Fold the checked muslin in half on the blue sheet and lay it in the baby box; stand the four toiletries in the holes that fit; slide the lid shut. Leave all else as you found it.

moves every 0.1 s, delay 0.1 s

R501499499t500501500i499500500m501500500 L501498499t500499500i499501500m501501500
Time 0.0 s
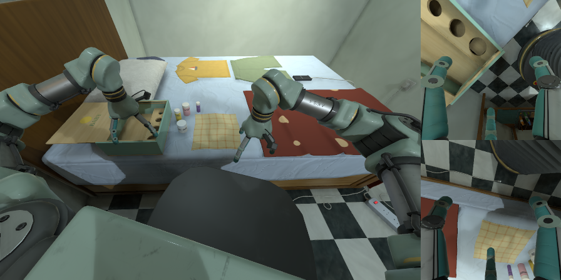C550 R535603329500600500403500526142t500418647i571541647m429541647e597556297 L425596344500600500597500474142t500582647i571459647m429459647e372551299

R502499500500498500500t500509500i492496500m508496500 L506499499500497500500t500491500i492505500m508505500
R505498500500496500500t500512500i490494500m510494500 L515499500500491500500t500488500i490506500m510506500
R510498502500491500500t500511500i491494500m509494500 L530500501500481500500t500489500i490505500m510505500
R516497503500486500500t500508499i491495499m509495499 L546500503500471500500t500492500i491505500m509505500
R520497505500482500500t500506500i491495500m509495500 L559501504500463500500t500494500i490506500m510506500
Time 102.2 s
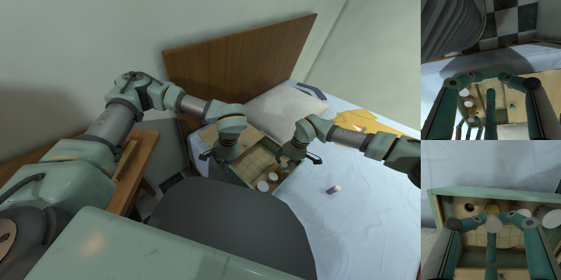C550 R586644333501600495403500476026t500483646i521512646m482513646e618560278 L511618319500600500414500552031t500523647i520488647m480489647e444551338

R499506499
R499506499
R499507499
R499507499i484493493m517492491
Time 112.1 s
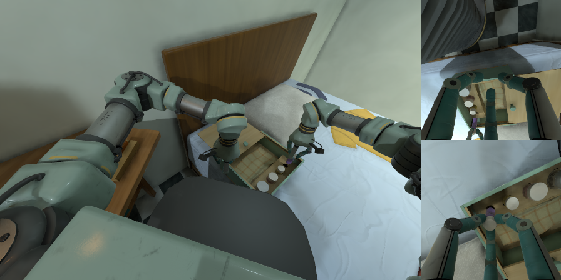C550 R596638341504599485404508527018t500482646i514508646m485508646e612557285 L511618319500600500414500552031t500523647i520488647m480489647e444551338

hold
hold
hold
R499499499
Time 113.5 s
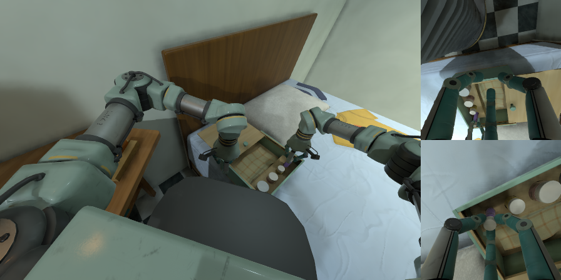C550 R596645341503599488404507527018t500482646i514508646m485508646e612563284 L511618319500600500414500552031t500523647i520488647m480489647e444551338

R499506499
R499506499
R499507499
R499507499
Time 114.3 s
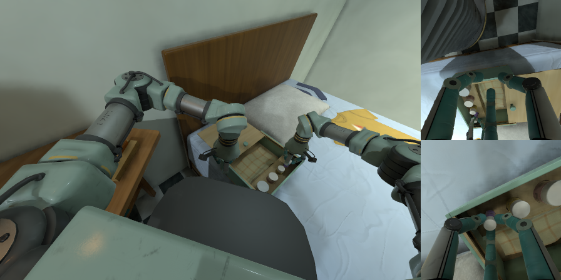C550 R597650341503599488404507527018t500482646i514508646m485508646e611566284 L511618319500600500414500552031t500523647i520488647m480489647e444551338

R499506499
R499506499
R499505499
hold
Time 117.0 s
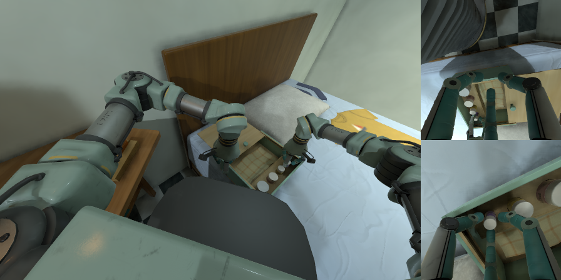C550 R597652341503599488404507527031t500476646i520512647m480512646e610567285 L511618319500600500414500552031t500523647i520488647m480489647e444551338

R496457500
R490451503501498500500
R478455508501495501500
R461464515503489502500
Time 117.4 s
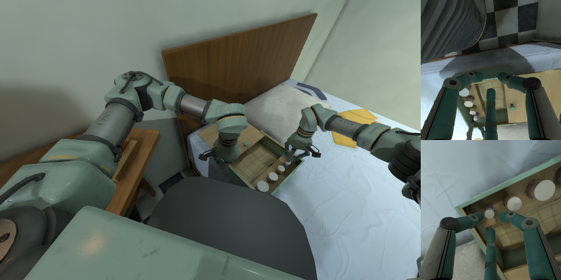C550 R595640342504599489404506527031t500476646i521512647m480512646e613560284 L511618319500600500414500552031t500523647i520488647m480489647e444551338

R446475521504484502500
R437483526505481502500
R432488528505480502500
R431491529505480503500
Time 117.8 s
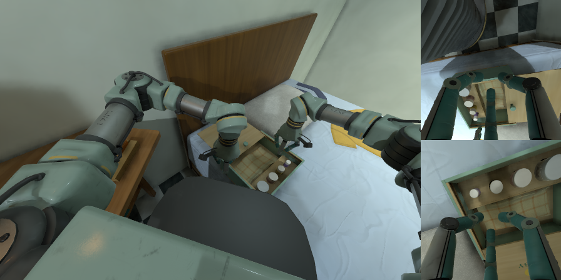C550 R577631350503600494400503509031t500476646i521512647m480512646e605555291 L511618319500600500414500552031t500523647i520488647m480489647e444551338

R432493528505480503500
R434495527505481503500
R439499524504485502500
R447503522503490501500
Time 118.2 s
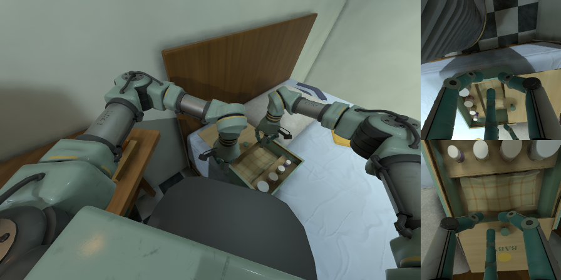C550 R559630358501600498400501491031t500476646i521512647m480512646e595555298 L511618319500600500414500552031t500523647i520488647m480489647e445551338

R457507517
R468507513
R479506507
hold
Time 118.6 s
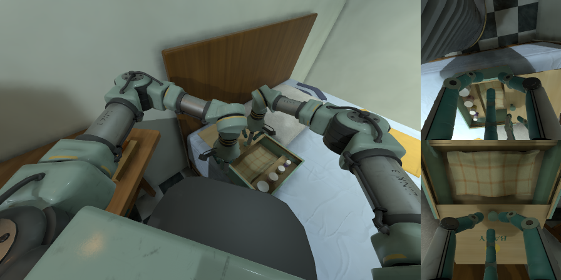C550 R546632363500600500401500484031t500476646i521512647m480512646e582557303 L511618318500600500414500552031t500523647i520488647m480489647e445551338

hold
hold
hold
R499503500t500497500i502501500m497502500
R499508500
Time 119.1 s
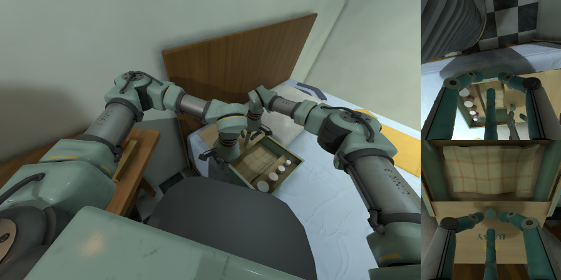C550 R544633364500600500401500484031t500476646i521512647m480512646e579558304 L511618318500600500414500552031t500523647i520488647m480489647e445551338

R499516500
R500521500
R500521499500500501500
R501518499
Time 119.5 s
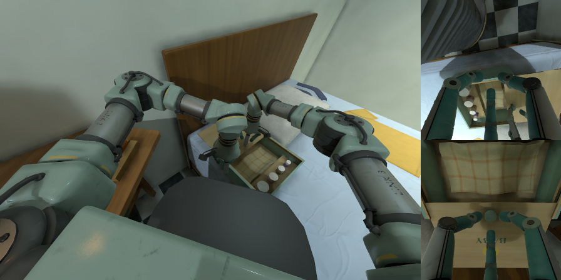C550 R544638364500600500401500484037t500474646i522513647m477513646e578561304 L511618318500600500414500552031t500523647i520488647m480489647e445551338

hold
R500505499
hold
hold
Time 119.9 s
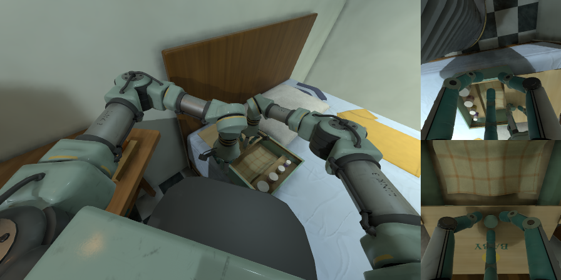C550 R544642364499600500401499484037t500474646i522513647m477513646e577564304 L511618318500600500414500552031t500523647i520488647m480489647e445551338

hold
hold
hold
hold
R501498498
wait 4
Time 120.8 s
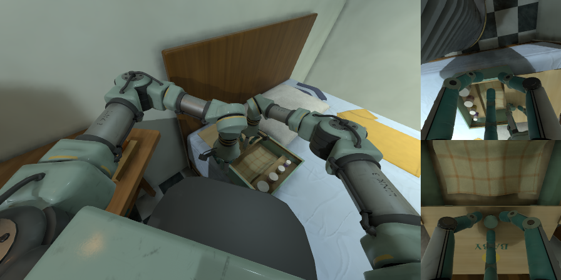C550 R544642364499600500401499484037t500474646i522513647m477513646e577564304 L511618318500600500414500552031t500523647i520488647m480489647e445551338

Rt500505500i496498500m503498500
hold
Ri496498500
Rt500505500i496497500m503498500
Ri496497500m503498500
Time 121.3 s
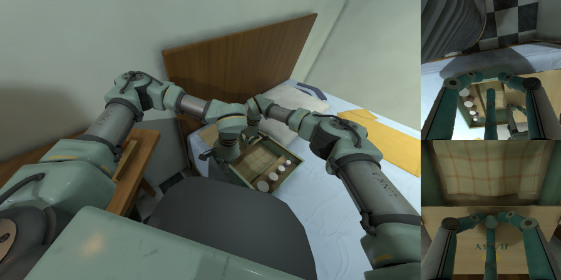C550 R544642364499600500401499484029t500478646i519511647m480512646e577564304 L511618318500600500414500552031t500523647i520488647m480489647e445551338

Rt500505500i496497500m503498500
Rt500499500i499500500m503498501
Rt500499500m503498501
R502499495i500500499m504498500
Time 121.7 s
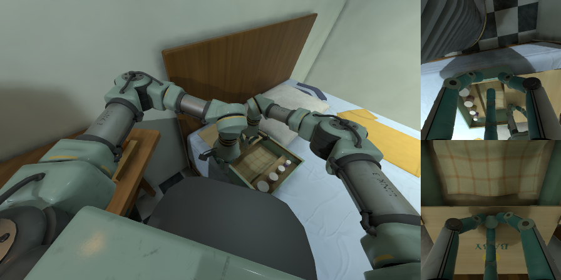C550 R544642364499600500401499484023t500481647i517510647m483510647e577564304 L511618319500600500414500552031t500523647i520488647m480489647e445551338

R507499489m505497500
R517499478t500503499i495497498m504498498
R527499465t500507497i491495496m508496495
R535500455t500510496i487493494m512494493
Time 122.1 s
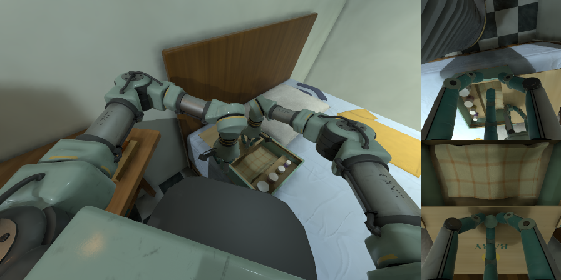C550 R547642361500600500401500484021t500481647i516509646m484509647e581564303 L511618318500600500414500552031t500523647i520488647m480489647e445551337

R540499449t500506498i492495497m509495496
R541499447500500500500m509495496
R542499446t500506497i491494496m510494495
R542500446t500507497i490493495m511494494
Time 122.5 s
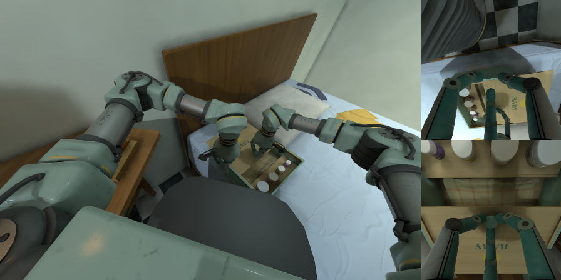C550 R559642347500600501401500484020t500482646i515509646m484509647e599563294 L511618319500600500414500552031t500523647i520488647m480489647e444551338

R542500446i489493495m512494494
R539500449i490494495m511494495
R534499455i489493494m512494494
R527499464
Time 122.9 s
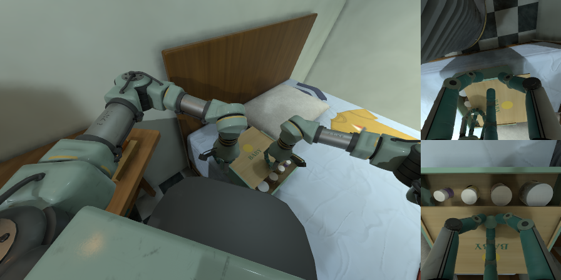C550 R571642331500600501401500484019t500482646i515509646m484508647e615561282 L511618319500600500414500552031t500523647i520488647m480489647e444551338

R519500474t500508497
R513500482t500505498i493496497m508496496
R509500487
R506500490t500506497i492495496m510495495
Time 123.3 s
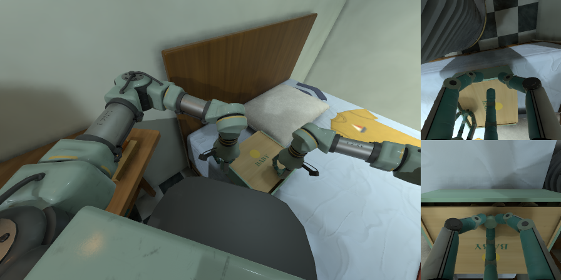C550 R578642323500600501401500484020t500482646i515509646m484508647e623561273 L511618319500600500414500552031t500523647i520488647m480489647e444551338

R504500492t500507497i490495495m511495495
R503500495t500508496i489494494m512494494
Ri489494495
Ri490494495m511494495
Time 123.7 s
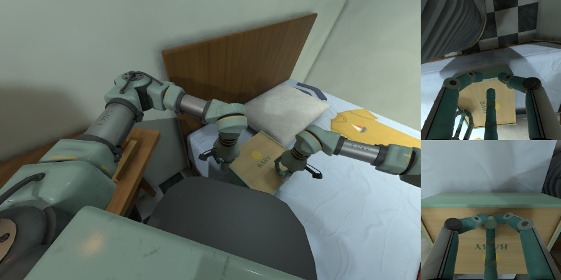C550 R579642321500600501401500484019t500482646i514509646m484509647e624561271 L511618319500600500414500552031t500523647i520488647m480489647e444551338

Rt500507497
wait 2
R500499498t500504499i495497498m506497498
R500498498t500499500i500499500m501500500
Rt500498500i501501500m499501500
R500497498t500497500i503501500m498501500
R499497499t500496500i504502500m498501499
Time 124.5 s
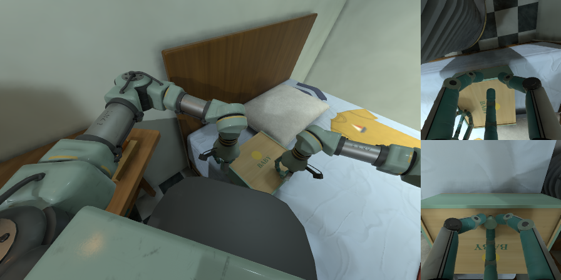C550 R579642321499600500401500484022t500481646i515510646m481510648e625560271 L511618319500600500414500552031t500523647i520488647m480489647e444551338

R499495499t500493500i507504500m494504499
R499491500i507503500
R499484500m496503499
R500473500t500498501m499501500
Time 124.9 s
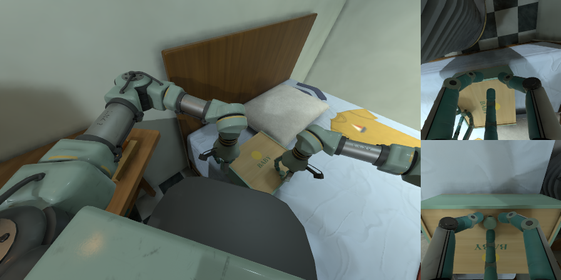C550 R579641320500600500401500484035t500475646i520513646m477513647e625560271 L511618319500600500414500552031t500523647i520488647m480489647e444551338

R501463498
R505455492m501500500
R511452483
R520453472
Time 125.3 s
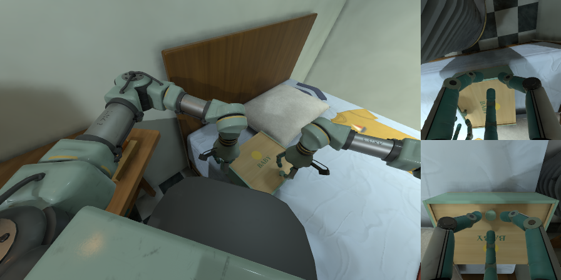C550 R580632320500600500401500484039t500473647i523514646m475514647e626555269 L511618319500600500414500552031t500523647i520488647m480489647e444551338

R527456465
R526465465
R521474472
R512484482
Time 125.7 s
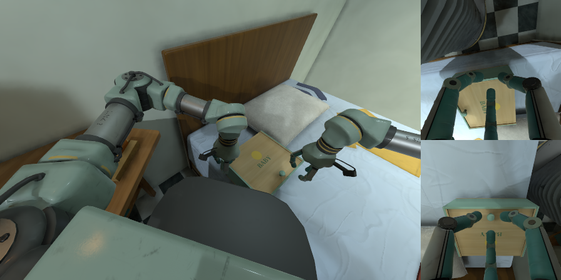C550 R587618311500600501401500484039t500473647i523514646m476514647e633547259 L511618319500600500414500552031t500523647i520488647m480489647e444551338

hold
hold
hold
hold
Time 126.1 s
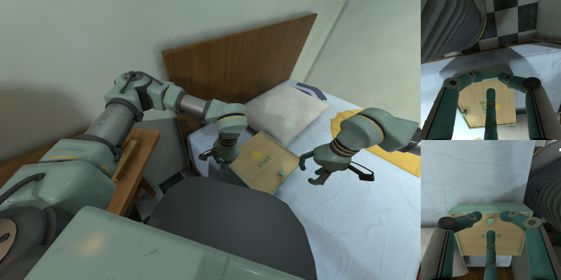C550 R590615307500600500401500484039t500473647i523514646m476514647e635545254 L511618319500600500414500552031t500523647i520488647m480489647e444551338

hold
hold
hold
hold
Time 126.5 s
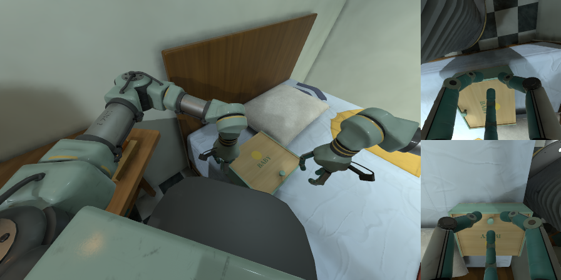C550 R590615307500600500401500484039t500473647i523514646m476514647e635545254 L511618319500600500414500552031t500523647i520488647m480489647e444551338

hold
hold
hold
hold
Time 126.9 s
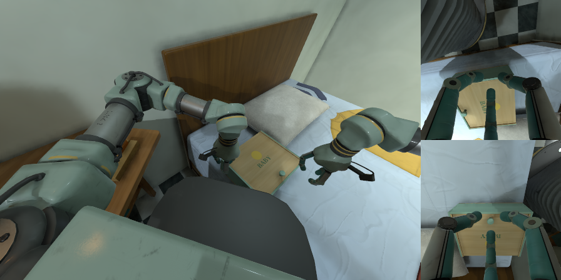C550 R590615307500600500401500484039t500473647i523514646m476514647e635545254 L511618319500600500414500552031t500523647i520488647m480489647e444551338

done
